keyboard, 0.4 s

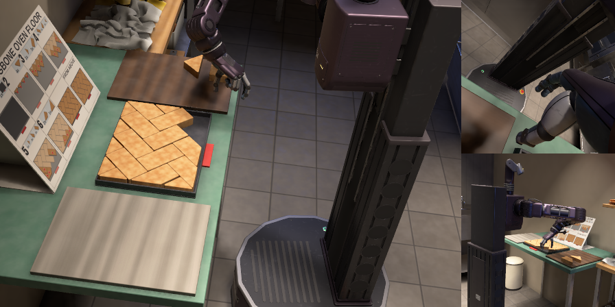R 81 1000 1420, -3 99 -10, 97 1 -24, 67, tips 13 0 104, 20 79 105, 5 79 105, -8 34 55, -18 33 50. Base. Camera 1876, 5 65 76, 100 -8 0

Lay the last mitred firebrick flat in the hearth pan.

B -3 -98 3.3
